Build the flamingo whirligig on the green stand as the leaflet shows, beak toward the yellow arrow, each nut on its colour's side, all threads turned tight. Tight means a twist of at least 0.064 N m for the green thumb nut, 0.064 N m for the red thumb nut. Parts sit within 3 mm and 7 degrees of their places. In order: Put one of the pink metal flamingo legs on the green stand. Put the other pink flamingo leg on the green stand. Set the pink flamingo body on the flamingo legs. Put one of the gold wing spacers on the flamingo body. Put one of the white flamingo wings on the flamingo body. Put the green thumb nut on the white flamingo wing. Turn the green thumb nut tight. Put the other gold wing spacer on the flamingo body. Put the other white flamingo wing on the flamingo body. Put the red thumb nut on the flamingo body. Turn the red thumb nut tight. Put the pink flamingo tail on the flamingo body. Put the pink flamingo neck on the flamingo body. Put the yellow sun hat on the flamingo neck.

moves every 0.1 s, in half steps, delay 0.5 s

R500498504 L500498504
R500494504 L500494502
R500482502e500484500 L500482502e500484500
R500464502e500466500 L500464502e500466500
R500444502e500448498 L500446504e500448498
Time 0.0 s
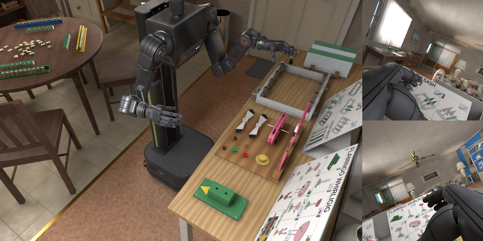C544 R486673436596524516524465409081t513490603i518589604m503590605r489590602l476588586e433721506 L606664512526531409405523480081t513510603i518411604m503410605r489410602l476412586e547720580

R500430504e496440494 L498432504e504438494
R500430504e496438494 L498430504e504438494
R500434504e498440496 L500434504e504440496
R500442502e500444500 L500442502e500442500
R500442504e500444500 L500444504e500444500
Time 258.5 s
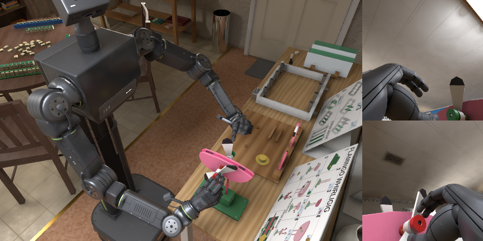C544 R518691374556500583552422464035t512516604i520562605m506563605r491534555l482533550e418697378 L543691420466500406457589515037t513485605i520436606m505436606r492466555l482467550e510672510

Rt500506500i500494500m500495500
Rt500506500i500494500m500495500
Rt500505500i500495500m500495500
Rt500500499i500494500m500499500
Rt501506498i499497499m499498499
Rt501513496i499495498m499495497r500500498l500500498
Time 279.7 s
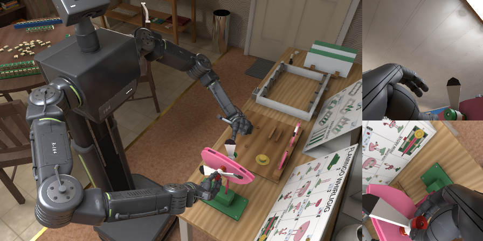C544 R519691375556500583526595483017t513523604i520551605m505553605r492536547l481535543e422636326 L543691420466500406457589515037t513485605i520436606m505436606r492466555l482467550e510672510

R502500496498490498500t501510497i499496498m500494497
Rt500510497
hold
Ri500497499
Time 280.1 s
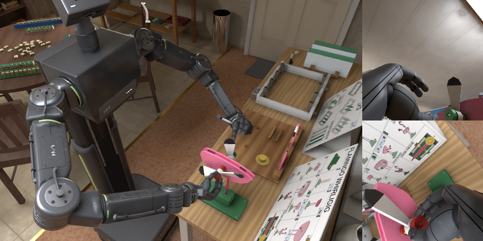C544 R519691374553500585541587475017t515523605i520552605m505552605r492536547l481535543e419640326 L543691420466500406457589515037t513485605i520436606m505436606r492466555l482467550e510672510

hold
hold
R496498500500500498500
hold
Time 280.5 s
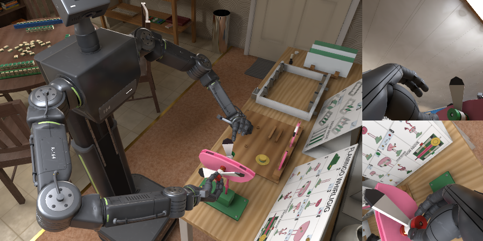C544 R520691374549500587543587476017t514523604i519552605m505552605r492536547l481535543e419642327 L543691420466500406457589515037t513485605i520436606m505436606r492466555l482467550e510672510

hold
R496498502500504500500t500510497
R494498504500506500500
R492498505500510500500
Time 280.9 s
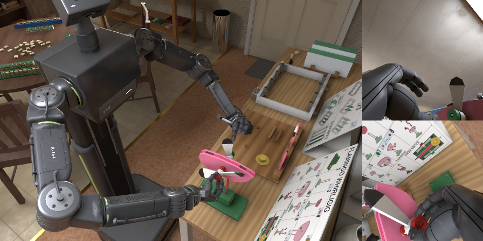C544 R520691374549500587543587476017t514523604i520552605m505553605r492536547l481535543e419643327 L543691420466500406457589515037t513485605i520436606m505436606r492466555l482467550e510672510

R492498505500510500500
R492498503
hold
Rt499510498
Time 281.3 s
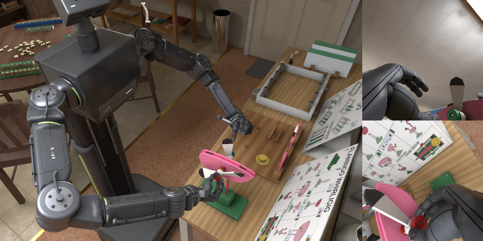C544 R519691374550499587544587475017t514523604i520552605m505553605r492536547l481535543e419643326 L543691420466500406457589515037t513485605i520436606m505436606r492466555l482467550e510672510

hold
hold
R498498500500502500500
hold
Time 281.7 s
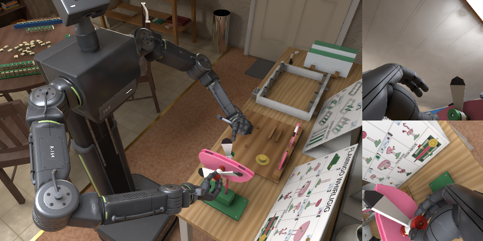C544 R519691375554500584542587473017t514523604i520552605m505553605r492536547l481535543e419640326 L543691420466500406457589515037t513485605i520436606m505436606r492466555l482467550e510672510

hold
hold
R496498502
hold
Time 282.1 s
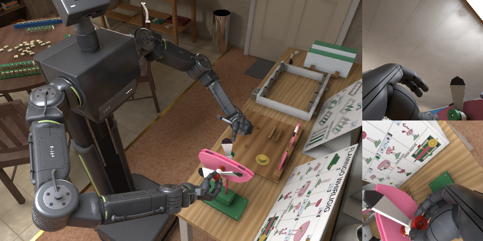C544 R519691375554500584542587473017t513523604i520552605m505553605r492536547l481535543e419640326 L543691420466500406457589515037t513485605i520436606m505436606r492466555l482467550e510672510

hold
hold
R498498500
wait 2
R496498500
hold
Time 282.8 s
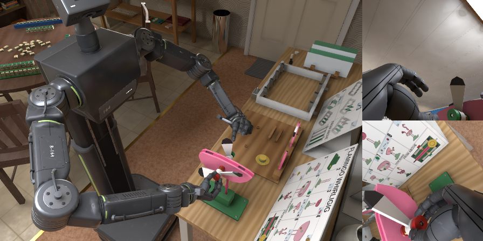C544 R518691374555500584542587473017t513523604i520552605m505553605r492536547l481535543e419640326 L543691420466500406457589515037t513485605i520436606m505436606r492466555l482467550e510672510

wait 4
R496498498
hold
hold
hold
R498498500511502517500t499513497i499495499m500491497
R498498500524502536500t499514496i499494499m500490496
R498498500533500550500
R498498500535500552500t501514496e524494508
R498498500525500540500t503514496i499496498
Rt505512497i500498499m500490496
Rt506511498i500499500m500490496
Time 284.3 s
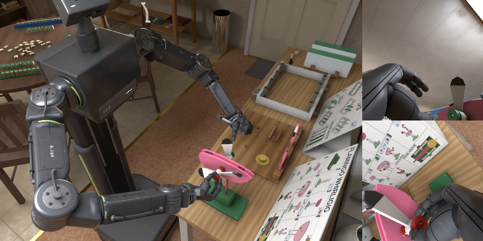C544 R518691374555500583538589475017t512523604i520552605m505553605r492536547l481535543e419638326 L543691420466500406457589515037t513485605i520436606m505436606r492466555l482467550e510672510

Rt507512497i500498499
R496498502502498500500t507514497i499497499m499489495
Rt507515496m499488495
Rt508515496
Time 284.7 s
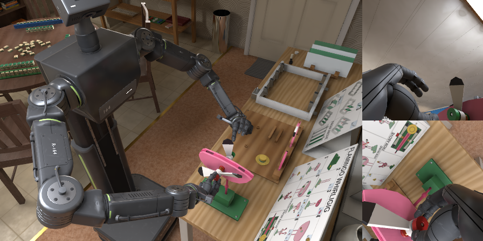C544 R519691374556500583516598490016t509523604i519550605m505554605r492536547l481535543e422637327 L543691420466500406457589515037t513485605i520436606m505436606r492466555l482467550e510672510

hold
Rm498488494
R496498500507500511500
R498498500520500529500e517510509
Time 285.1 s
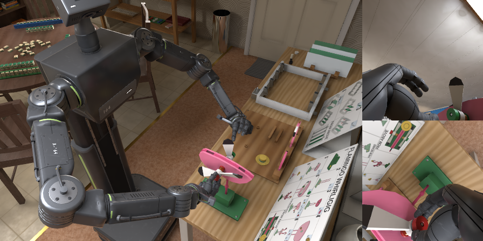C544 R519691374555500583512599492017t509523604i520551605m506554606r492536547l481535543e423638327 L543691420466500406457589515037t513485605i520436606m505436606r492466555l482467550e510672510

R498498500524500536500
R498498500518500529500t508515496
R496498500
hold
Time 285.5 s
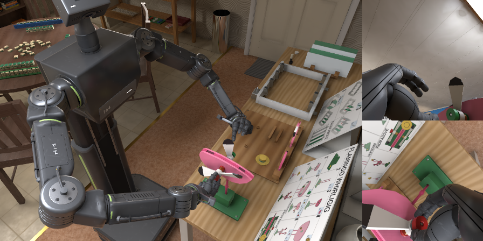C544 R518691374555500583512599493017t511523604i520551605m505554605r492536547l481535543e423638327 L543691420466500406457589515037t513485605i520436606m505436606r492466555l482467550e510672510

R496498500502500502500
Rt510515496m500487494
R496498500500500498500
R496498500491500487500
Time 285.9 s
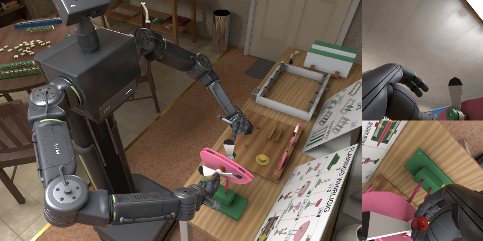C544 R519691374555500583496600503017t510523604i520550605m505555605r492536547l481535543e425639328 L543691420466500406457589515037t513485605i520436606m505436606r492466555l482467550e510671510

R496498500482500473500
R496498500475500460500
R496496500471500456500
R496496500469500454500
R496496502471500456500t505514496i498495499
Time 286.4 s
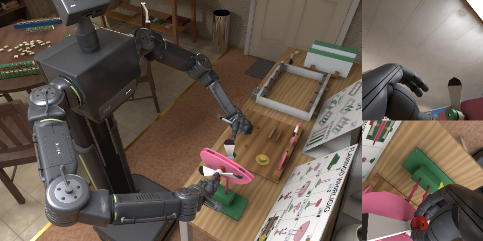C544 R519691374555500583496600503017t511523604i520551605m505554605r492536547l481535543e425639328 L543691420466500406457589515037t513485605i520436606m505436606r492466555l482467550e510671510

R496498502480500467500
R496496502489500481500
R496498500t500513496i499493498m500490496
hold
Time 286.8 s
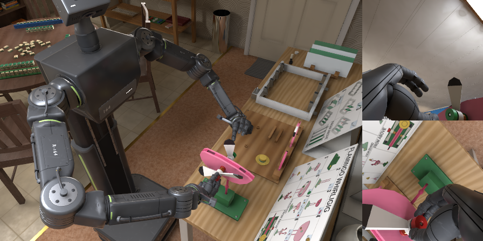C544 R519691374555500583516598490017t515524605i520552605m505554605r492536547l481535543e421640327 L543691420466500406457589515037t513485605i520436606m505436606r492466555l482467550e510671510

hold
Rt499513496
hold
Rt498513496
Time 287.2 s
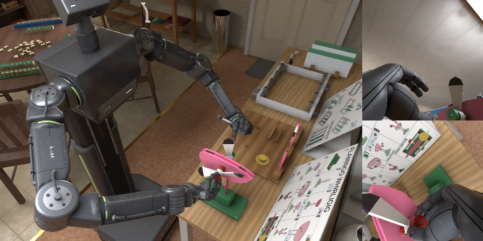C544 R518691374555499584533592479016t518524605i519553606m504552604r492536547l481535543e418641326 L543691420466500406457589515037t513485605i520436606m505436606r492466555l482467550e510671510

hold
hold
Rt497513496
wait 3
Rt498507498i500497499m500495498
Rt501500500i500501500m500499500
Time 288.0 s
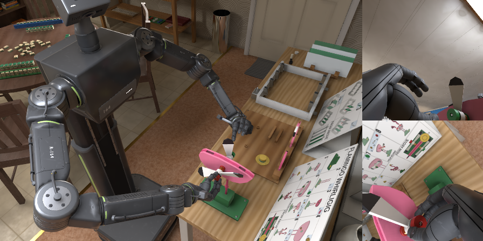C544 R518691374555500583533592479016t516524605i519552605m505552605r492536547l481535543e418641326 L543691420466500406457589515037t513485605i520436606m505436606r492466555l482467550e510671510

Rt500499500m500501500
Rt500498500i500502500m500502500
R496498500t500498500i500502500
R496498500t500497500i500503500m500502500
Rt499493500i500509500m500508500r500498502l501498502
Rt498494500m501510500r500499503l500499502
Rt497496500m501507500r500498506l500498505
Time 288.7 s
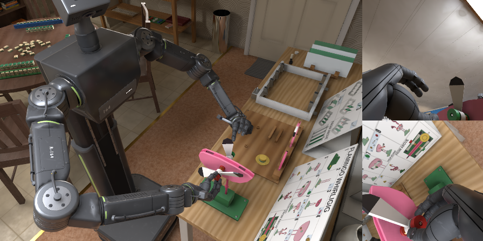C544 R518691374555499583533592479020t516522605i520554606m504554605r492536547l481535543e418641326 L543691420466500406457589515037t513485605i520436606m505436606r492466555l482467550e510671510

Rl500500503
Rr500500503
Rm500499500r500500502l501500501
Rr500500502l500500501
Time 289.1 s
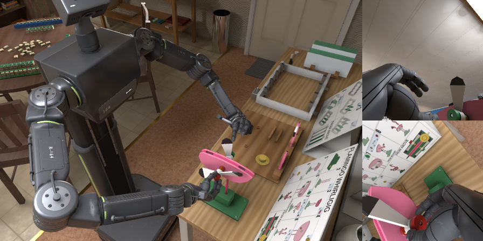C544 R518691374555499583533592479030t515517605i520560606m504560605r492535548l482534544e418641326 L543691420466500406457589515037t513485605i520436606m505436606r492466555l482467550e510671510

Rl500500501
R491500491498502498500l500500501
R476500472496502494500l500500501
R465504462491502485500
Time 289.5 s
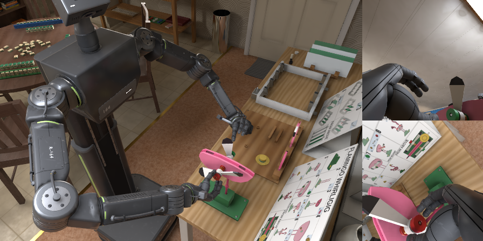C544 R518691374555499583533592479037t513515605i520564606m505564605r492534553l482534547e418641326 L543691420466500406457589515037t513485605i520436606m505436606r492466555l482467550e510671510

R457506459484500475500l500500501
R454510465476500468500l501499501
R456510471472500464500
R456508475468502462500
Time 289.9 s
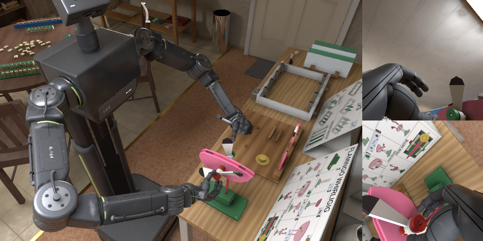C544 R518691373555500583533592479037t513515605i520564606m505564605r492534555l482533549e417641325 L543691420466500406457589515037t513485605i520436606m505436606r492466555l482467550e510671510

R453506479466502462500
R449502479466502464500
R445498478464502466500
R441492478464502468500
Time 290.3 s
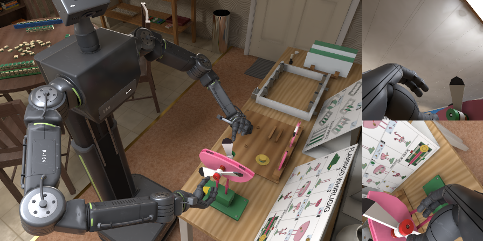C544 R512692368556500583542586472037t513515605i520564606m505564605r492534555l482533550e409644324 L543691420466500406457589515037t513485605i520436606m505436606r492466555l482467550e510671510

R439488480462500469500
R439484482460500471500
R439482484460498473500
R439480484458498475500
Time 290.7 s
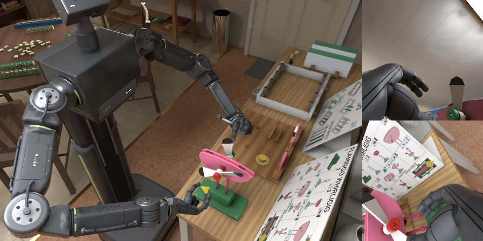C544 R504693363557504582560567456037t513515605i520564606m505564605r492534555l482532550e395650325 L543691420466500406457589515037t513485605i520436606m505436606r492466555l482467550e510671510

R439478484457496479500
R441478484455496481500
R445478482453496483500
R449478483453496483500
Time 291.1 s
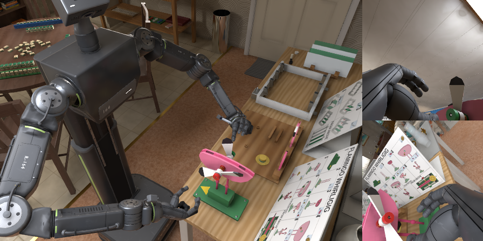C544 R495692359558512580569545443037t513515605i520564606m505564605r492534555l482532550e382651326 L543691420466500406457589515037t513485605i520436606m505436606r492466555l482467550e510671510

R453478483453494485500
R455480483455494487500
R459480479453492489500
R463480477453492491500
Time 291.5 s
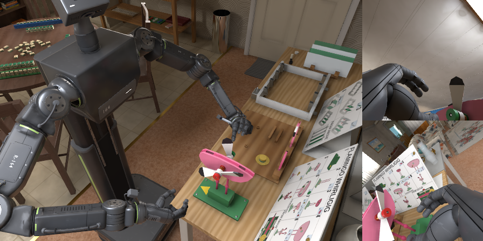C544 R485689356559524577574522436037t513515605i520564606m505564605r492534555l482532550e371650329 L543691420466500406457589515037t513485605i520436606m505436606r492466555l482467550e510672510

R465478478453492491500
R469476478453490491500
R471474478452490493500
R471470480452488493500
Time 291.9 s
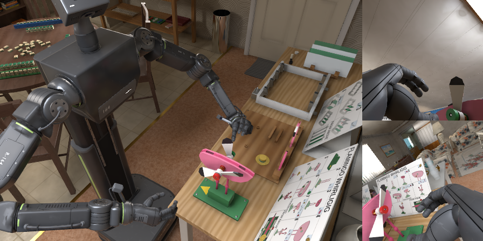C544 R478687352559539570577499436037t513515605i520564606m505564605r492534555l482532550e362649333 L543691420466500406457589515037t513485605i520436606m505436606r492466555l482467550e510672510

R473466480454486495500
R473462482454484497500
R473460482454484499500e475492514
R471458484454484501500e477492514
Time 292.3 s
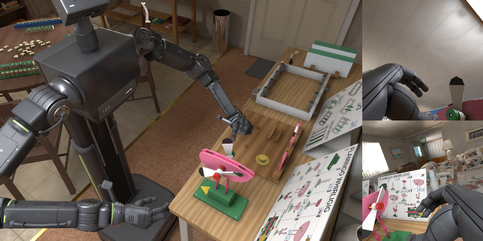C544 R473684348559553561579479443037t513515605i520564606m505564605r492534555l482532550e356647335 L543691420466500406457589515037t513485605i520436606m505436606r492466555l482467550e510672510

R469458484454484503500e475494516
R467458484453484507500
R465460482455486509500
R465464480459488511500
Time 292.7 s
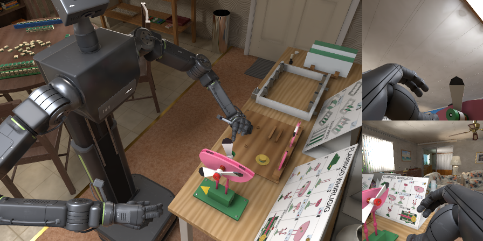C544 R468679344556566550582464456037t513515605i520564606m505564605r492534555l482532550e351646338 L543691420466500406457589515037t513485605i520436606m505436606r492466555l482467550e510672510

R467470480463492512500
R475478484473494510500
hold
R492494497
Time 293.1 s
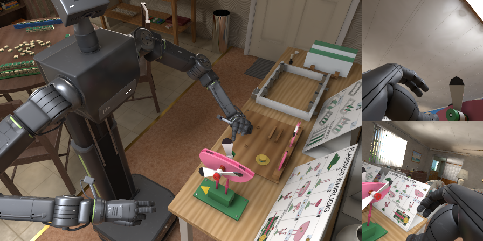C544 R463673341551579536586456474036t513515605i520564606m505564605r492534555l482532550e347646341 L543691420466500406457589515037t513485605i520436606m505436606r492466555l482467550e510672510

hold
R498498502498500500500
hold
hold
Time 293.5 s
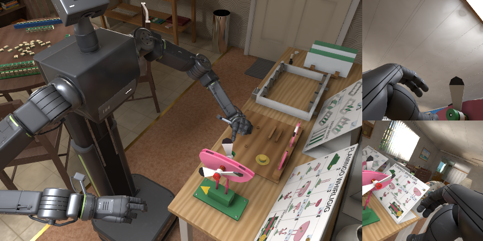C544 R458669337544587522590458487036t513515605i520564606m505564605r492534555l482532550e345646343 L543691420466500406457589515037t513485605i520436606m505436606r492466555l482467550e510672510

hold
hold
hold
R500500504
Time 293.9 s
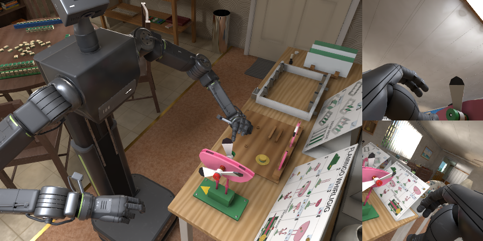C544 R458669337543588521590458488036t513515605i520564606m505564605r492534555l482532550e345647343 L543691420466500406457589515037t513485605i520436606m505436606r492466555l482467550e510672510

hold
hold
R500498504
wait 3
L506502498508494499500t500496500i500503500m500504500
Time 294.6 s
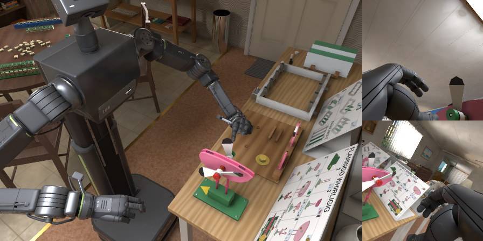C544 R458669337544588520590458488036t513515605i520564606m505564605r492534555l482532550e345646343 L543691420466500406457589515037t513485605i520436606m505436606r492466555l482467550e510672510

L513506493516490497500t500494500i500506500m500506500
L523510490526482496500
L529514486534478496500t500499500i500501500m500501500
L535516486538474495500t500494498i500503499m500504498
L537518488543472493500t500498500i500502500m500502500
L539518491543472493500t500495499i500503499m500503499
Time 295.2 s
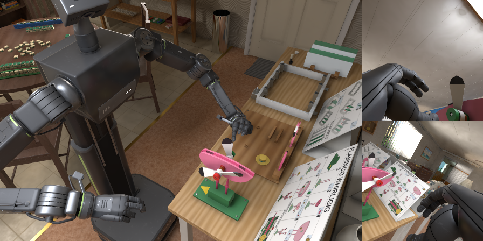C544 R458669337544588520590458488036t513515605i520564606m505564605r492534555l482532550e345646343 L544691420468503405457589517031t513482605i520439606m505439606r492466555l482467550e510671511

L541520491543472493500t500492498i499505499m500504499r500500498l500500498
L545520493543472493500t499501500i500501500m501500500r500500501l500501500
L547520493543472493500i500499501m500499501r500500501l500500501
L547520493545472491500m500498501
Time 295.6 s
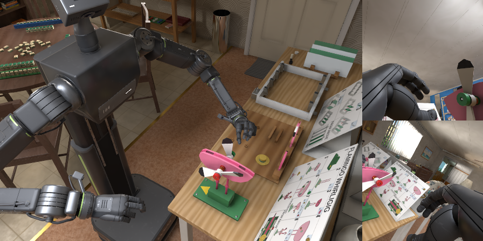C544 R458669337544588520590458488036t513515605i520564606m505564605r492534555l482532550e345646343 L550695417481522404456585529022t513477604i520443605m505443605r492466555l482467550e511668515

L547518491545474493500
L547518489547476493500
L547516489546476495500
L545514489546478495500
